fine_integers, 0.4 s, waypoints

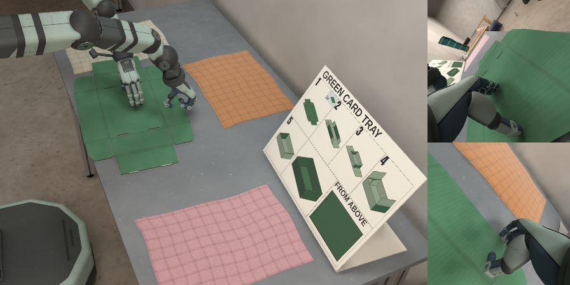R 608 -63 20, -33 -1 -94, 94 3 -33, 25, tips 13 14 91, 13 66 91, 6 36 62, -9 34 56. L 480 51 13, 2 -3 -100, -12 99 -3, 81, tips 14 9 103, 18 -89 104, 3 -88 105, -11 -90 102. Base. Camera 317 -1219 982, 25 69 -68, 95 -32 2
60801,-6317,1983,-20054,-20698,3533,2456,1300,1365,9075,1342,6552,9119,565,3611,6202,-857,3396,5559,48020,5121,1313,-1868,31157,-495,8060,1351,929,10295,1773,-8900,10427,319,-8763,10535,-1054,-9013,10209,0,0,0

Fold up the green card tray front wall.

60909,-6265,1930,-20052,-20688,3566,2462,1292,1359,9072,1345,6559,9114,563,3609,6209,-856,3419,5592,47917,5584,140,-1923,31198,-718,8060,1244,562,10294,1773,-8900,10427,309,-9084,10522,-1054,-9013,10209,1,3,0
